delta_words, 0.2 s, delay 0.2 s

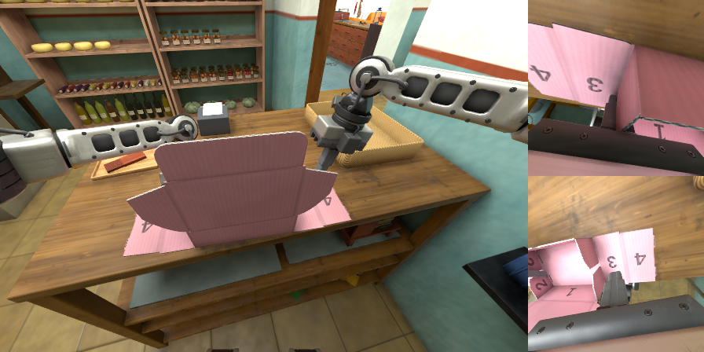R 137 310 356, -23 97 -4, 95 24 20, 0. L -167 402 283, 9 84 -53, 99 0 17, 3. Base. Head 0 43. Camera 426, 0 68 73, 100 0 0

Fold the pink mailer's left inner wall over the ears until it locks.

R right 85 down 30 away 2 ccw 6 tipleft 9 open 1 L left 2 up 7 near 1 tipright 4 close 2 B500500500 E499500
